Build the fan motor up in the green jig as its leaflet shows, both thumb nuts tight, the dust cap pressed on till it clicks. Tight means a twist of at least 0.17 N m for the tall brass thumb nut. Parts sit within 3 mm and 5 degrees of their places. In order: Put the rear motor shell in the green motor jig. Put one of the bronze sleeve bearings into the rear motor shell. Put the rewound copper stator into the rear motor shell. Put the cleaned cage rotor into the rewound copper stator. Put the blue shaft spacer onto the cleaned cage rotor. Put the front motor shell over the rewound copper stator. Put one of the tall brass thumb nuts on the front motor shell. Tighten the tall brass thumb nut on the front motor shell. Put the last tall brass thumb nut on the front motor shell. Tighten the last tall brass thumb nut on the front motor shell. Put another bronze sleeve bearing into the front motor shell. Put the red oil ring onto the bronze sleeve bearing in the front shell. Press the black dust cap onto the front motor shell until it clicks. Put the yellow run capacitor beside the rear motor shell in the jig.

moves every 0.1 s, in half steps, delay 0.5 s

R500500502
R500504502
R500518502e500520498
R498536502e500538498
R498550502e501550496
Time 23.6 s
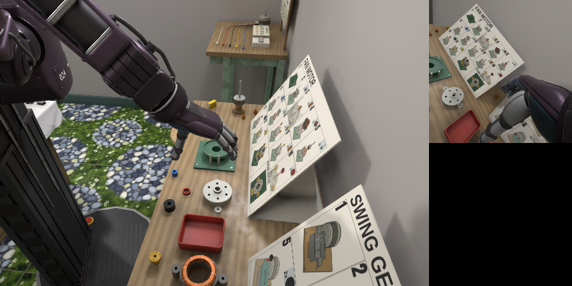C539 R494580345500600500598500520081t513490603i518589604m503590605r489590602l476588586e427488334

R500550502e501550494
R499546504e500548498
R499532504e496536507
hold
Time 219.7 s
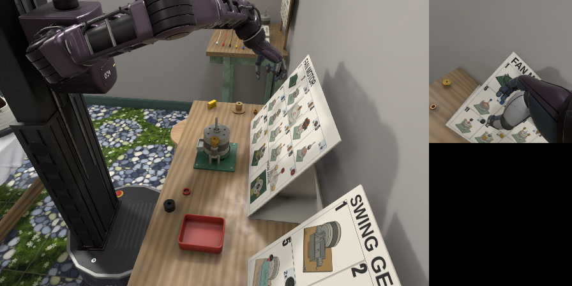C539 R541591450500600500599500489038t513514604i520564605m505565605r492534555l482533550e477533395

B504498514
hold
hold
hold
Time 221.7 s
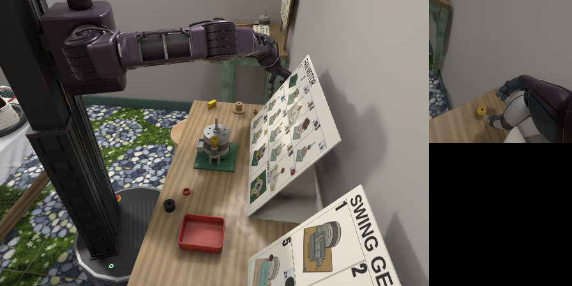C539 R557622479500600500593500536038t513514604i520564605m505565605r492534555l482533550e501554416

hold
hold
R500498502
hold
R497498503
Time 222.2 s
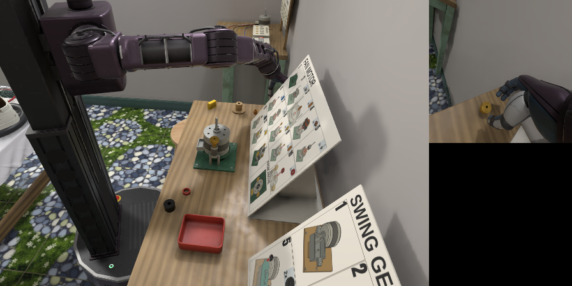C539 R558626479500600500592500539038t513514604i520564605m505565605r492534555l482533550e501559416

hold
R498498502
hold
R497506503
R496520507
R496532509
R496534509500500498500
R496530507
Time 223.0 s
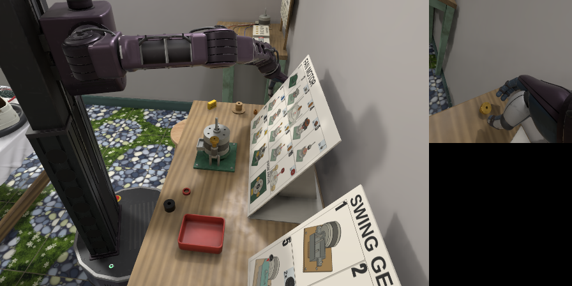C539 R558626479500600500592500539038t513514604i520564605m505565605r492534555l482533550e501559417

R497526503
R498518502
hold
hold
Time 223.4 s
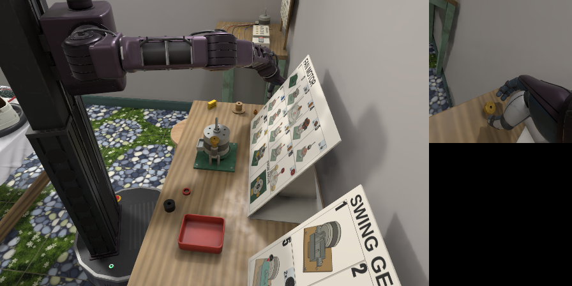C539 R558630480500600500592500539038t513514604i520564605m505565605r492534555l482533550e501561418

R498498502
hold
hold
Rt500510500i500495500m500490500
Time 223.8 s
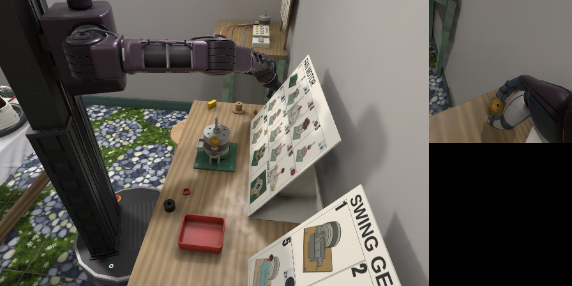C539 R558635480500600500592500539038t513514604i520564605m505565605r492534555l482533550e500565420

R500500500
Rt500505500i500495500m500495500
Rt500503500i500495500m500497500
Rt500499500i500497500m500499500
Rt501515496i499493498m500492497r500500499l500500499
Rt503528489i499488496m499486494r500500497l500500498
Rt502523492i499490497m499489496l501500498
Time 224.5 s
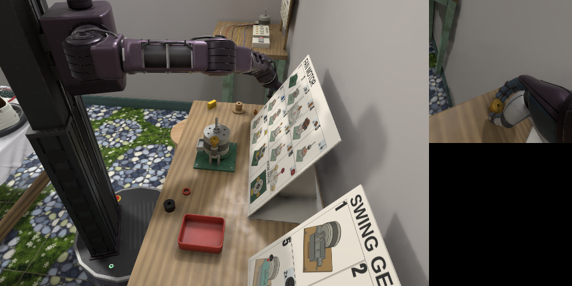C539 R558635480500600500592500539026t513521605i520561605m505557605r492534555l482533550e500566420

Rt502519493l501501498
Rt501518494r500500498l501501498
Rt501515495i499492498m500492497r500500498
Rt500512497i499495499m501494498r500500498l500500498
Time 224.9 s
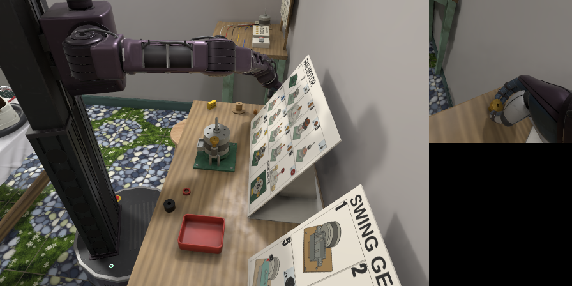C539 R558636480500600500592500539019t513523604i520556605m505555605r492534555l482533550e500566420

Rt500509497i499496499m501495498r500500498l500500498
R496486501500496500500t500505499i499498500m500497499r500500498
R494464501500490500500t500504499i500499500m500498499r500501498l500500498
R487442495500482500500t499503499r500501499l500501499
